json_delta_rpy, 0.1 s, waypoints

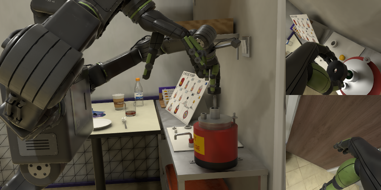R 379 -210 424, 0 0 -100, 100 0 0, 96, tips 15 -12 123, 21 106 124, 4 106 125, -13 107 122, -28 104 102. L 550 255 300, 0 0 -100, -31 -95 0, 43, tips 15 -17 124, 24 -76 125, 6 -75 125, -10 -42 56, -22 -41 51. Base. Camera 356 -837 501, -7 98 -19, 100 6 -6

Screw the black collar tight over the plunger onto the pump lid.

{"right": {"position": {"x": -0.2, "y": 0.1, "z": 0.2}, "rotation": {"roll": 0.0, "pitch": -0.1, "yaw": 0.0}}, "left": {"position": {"x": 2.6, "y": 1.2, "z": -3.3}, "rotation": {"roll": -0.1, "pitch": -0.1, "yaw": -0.6}, "grip": 0.31, "thumb": {"thumb_x": 3.3, "thumb_y": -36.0, "thumb_z": -11.2}, "index": {"index_x": -2.1, "index_y": 19.5, "index_z": -4.8}, "middle": {"middle_x": -0.4, "middle_y": 17.5, "middle_z": -6.1}, "ring": {"ring_x": -0.1, "ring_y": -0.2, "ring_z": -0.4}, "little": {"little_x": 0.8, "little_y": 0.9, "little_z": 0.9}}, "base": {"forward": 0.3, "left": -0.4, "turn_left": 0.0}}
